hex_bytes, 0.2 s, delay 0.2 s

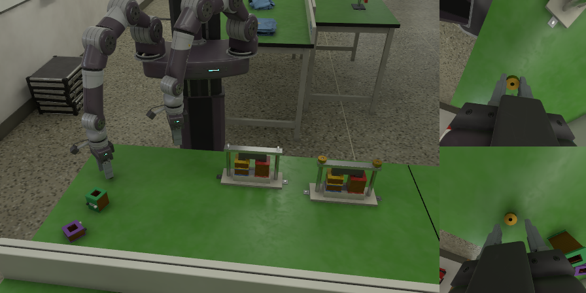R -455 908 1137, 0 100 0, 62 0 -78, 52. L -178 802 1191, -1 100 1, 27 1 -96, 27. Base. Camera 948, -1 58 82, 100 2 0

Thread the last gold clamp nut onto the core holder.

8008008008008008007389BD9647697F97FB629CCC800800800
